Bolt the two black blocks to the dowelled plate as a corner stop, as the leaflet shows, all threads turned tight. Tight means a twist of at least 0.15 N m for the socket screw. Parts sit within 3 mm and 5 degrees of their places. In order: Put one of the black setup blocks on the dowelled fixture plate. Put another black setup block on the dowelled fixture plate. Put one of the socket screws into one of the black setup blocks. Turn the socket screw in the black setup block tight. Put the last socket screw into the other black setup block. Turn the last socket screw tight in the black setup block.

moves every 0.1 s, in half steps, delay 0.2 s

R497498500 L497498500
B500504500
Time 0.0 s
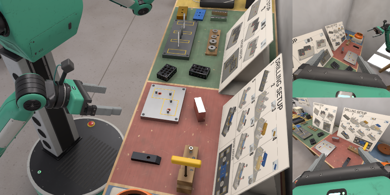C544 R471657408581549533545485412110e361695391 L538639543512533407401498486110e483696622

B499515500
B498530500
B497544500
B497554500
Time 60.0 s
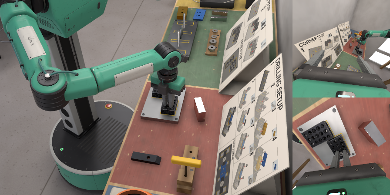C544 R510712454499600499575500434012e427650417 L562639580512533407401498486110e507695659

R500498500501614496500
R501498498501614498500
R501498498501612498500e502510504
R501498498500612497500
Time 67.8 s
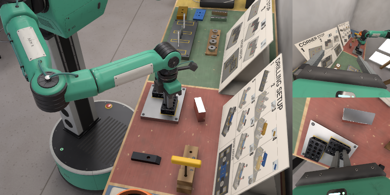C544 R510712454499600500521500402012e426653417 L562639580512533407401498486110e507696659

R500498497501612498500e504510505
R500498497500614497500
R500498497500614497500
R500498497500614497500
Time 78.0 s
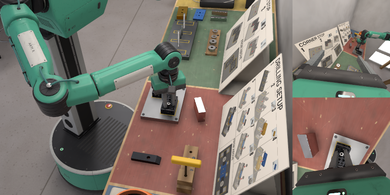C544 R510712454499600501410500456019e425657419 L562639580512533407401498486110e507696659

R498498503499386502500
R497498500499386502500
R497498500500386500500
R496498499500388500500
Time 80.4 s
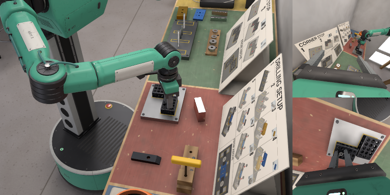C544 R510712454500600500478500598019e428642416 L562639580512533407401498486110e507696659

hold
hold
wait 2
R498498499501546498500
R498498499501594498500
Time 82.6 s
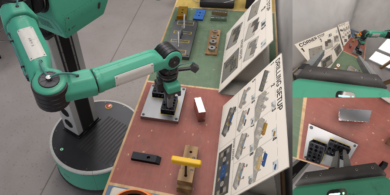C544 R510712454499600500512500401012e426652417 L562639580512533407401498486110e507695659

R497498498501616498500
R498498499501616498500
R497498500501614498500
R497498500501614498500
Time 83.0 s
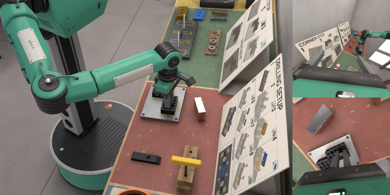C544 R510712454500600500434500425012e426655418 L562639580512533407401498486110e507696659

R496498502501614498500
R499498502501614498500e501514506
R499498502501614498500
R500498500502614497500
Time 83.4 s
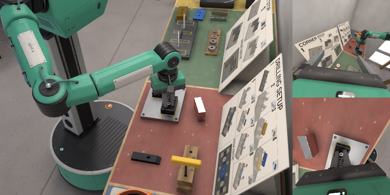C544 R510712453499600500400499498012e425659419 L562639580512533407401498486110e507695659

R500498500502614497500
R500498500501608498500
R501498498501570498500
R500498497
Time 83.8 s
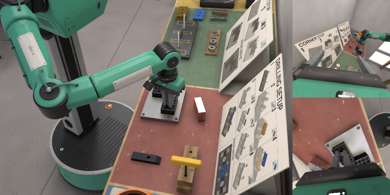C544 R510712454500600501430499571012e425663420 L562639580512533407401498486110e507696659

hold
R500498497498500499500
hold
R500498497498500499512
hold
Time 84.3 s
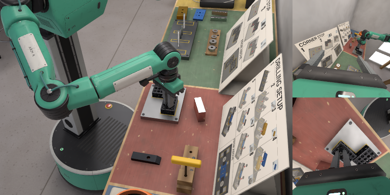C544 R510712454500600501439499579012e425664421 L562639580512533407401498486110e507695659

hold
hold
R496496499
R496486499
R498476496500498500500
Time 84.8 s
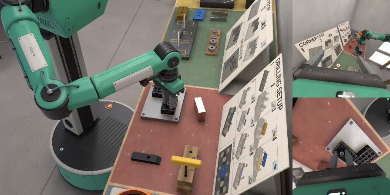C544 R510712454500600500439500579024e425664421 L562639580512533407401498486110e507695659

R503466475500492500500
R505462447500484500500
R510468421500478500500
R514480404499472502500
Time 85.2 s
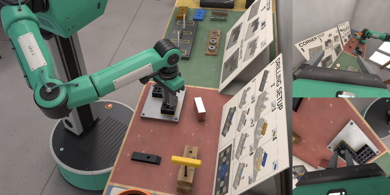C544 R511706450500600500435500576024e425660419 L562639580512533407401498486110e507695659

R517484397499468502500
R515486396500468500500
R515486396500468500500
R515486396500468500503
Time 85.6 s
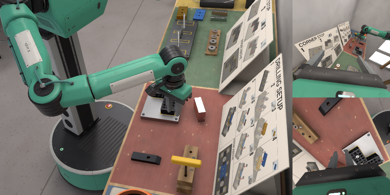C544 R515702430500600500421499561024e424654417 L562639580512534407401498486110e507695659

R517484397500468500500
R516486398499468502500
R516496406497470500500
R512510418498476499500
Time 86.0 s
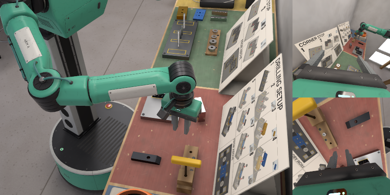C544 R519699407500600501409499541027e428648418 L562639580512534407401498486110e507696659

R508524444498484499500
R502530472498492499500
R500528493498496499500
R498522499
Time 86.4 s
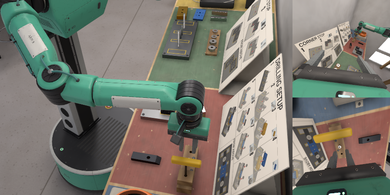C544 R521702392500600501404499526027e433647420 L562639580512534407401498486110e507696659

R497514500
R497508500
R497504500
R497502500
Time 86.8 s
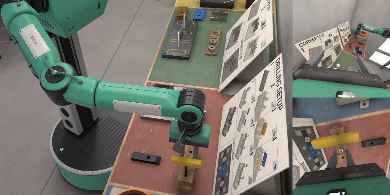C544 R521706392500600500403500525027e434649421 L562639580512534407401498486110e507696659

hold
hold
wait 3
R498508503
R499516504
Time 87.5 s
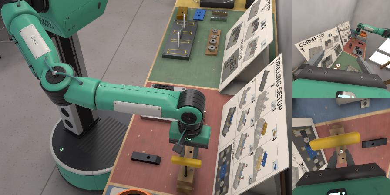C544 R521707392500600500403500525027e434649421 L562639580512533407401498486110e507696659

R501522506
R499520504
R498518503
R497514500
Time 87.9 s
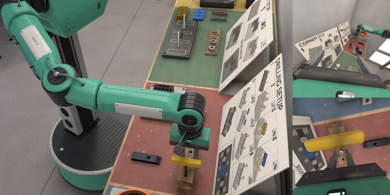C544 R522711393500600500403500525027e434651422 L562639580512534407401498486110e507696659

hold
hold
R497498500
R497498500500500500473
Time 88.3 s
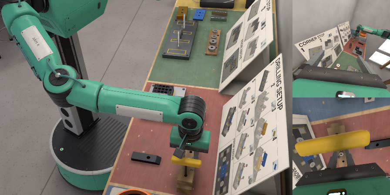C544 R522713393500600500403500526027e434652422 L562639580512534407401498486110e507696659

hold
hold
hold
hold
hold
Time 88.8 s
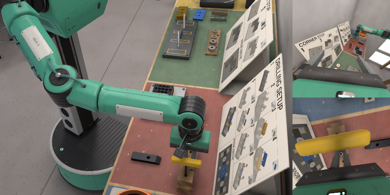C544 R522714393500600500403500526012e435652422 L562639580512533407401498486110e507696659

R496486499
R496470499
R496448499
R495436504500494500500
R492442521500462500500
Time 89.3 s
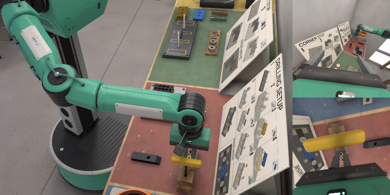C544 R522708393500600500403500525012e434649421 L562639580512534407401498486110e507696659

R489460539500428500500
R486480551500406500500
R483490554502398501500
R483496559502394501500
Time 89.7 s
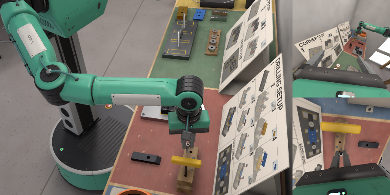C544 R520699400500600500402500480012e430646418 L562639580512533407401498486110e507696659

R483496559502394501500
R484496557500394500500
R484494557500394500500
R484494557500394503500
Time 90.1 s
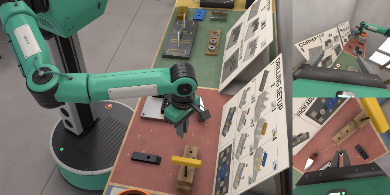C544 R517699412500600500444500417012e425646416 L562639580512533407401498486110e507696659

R484496557500394503500
R485496558502394501500
R484496557502392501500
R484494557500392500500
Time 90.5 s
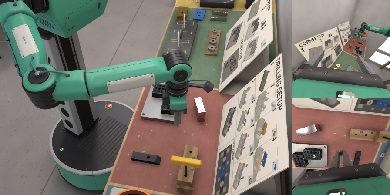C544 R515698425500600500520500402012e423645414 L562639580512533407401498486110e507696659

R484494557500394500500
R484496557500394503500
R484496557500394503500
R484496557499394502500
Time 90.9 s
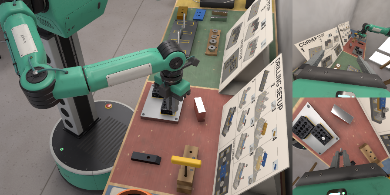C544 R512697437500600500584500445012e423644414 L562639580512533407401498486110e507696659

R484496557500394500500
R484496557500394503500
R484494557500394503500
R484494557499394502500
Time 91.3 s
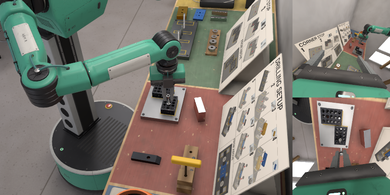C544 R509697449500600500598500521012e424643414 L562639580512533407401498486110e507696659

R484496557500394500500
R484496557499394502500
R484496557499394502500
R484496557499392502500
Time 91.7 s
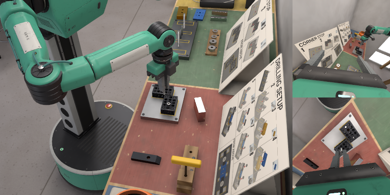C544 R506696462500600500555500584012e427641416 L562639580512533407401498486110e507695659

R485498556500396503500
R487508550500412503500
R489518539500430500500
R492522521500458500500
